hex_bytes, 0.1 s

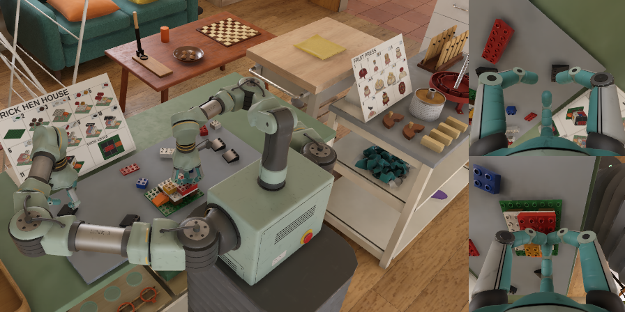R -98 1044 1075, 1 100 2, 19 2 -98, 0, tips 0 -8 132, 6 4 133, -6 4 133. L -446 1014 937, 0 100 0, -95 0 -31, 32, tips 0 24 132, 21 -12 132, -20 -12 132. Base. Camera 1965, 4 65 76, 100 -6 0

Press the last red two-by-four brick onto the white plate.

8147B07D080280078DFFF8007EE8048288098047DD813801800800800800800800C69800800800800800800800800800800800800
